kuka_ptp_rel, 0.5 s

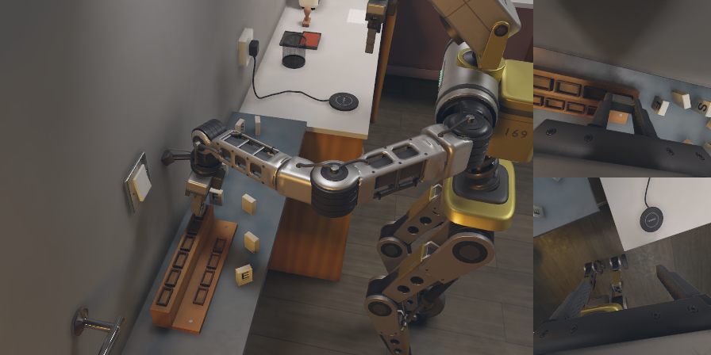R joints 123 61 -89 127 -59 104 -111, 300 -220 281, 0 0 -100, 0 -100 0, 110. L joints 87 47 -90 68 84 -77 27, 585 349 99, 20 2 -98, 10 -100 0, 32. Torso joints 422. Camera 171 1117 983, 22 -70 -68, -95 -31 1

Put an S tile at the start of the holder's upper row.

L: PTP_REL {A1 -0.12, A2 -0.03, A3 0.01, A4 -0.10, A5 -0.03, A6 0.14, A7 -0.06}
L: GRIP(47.2)
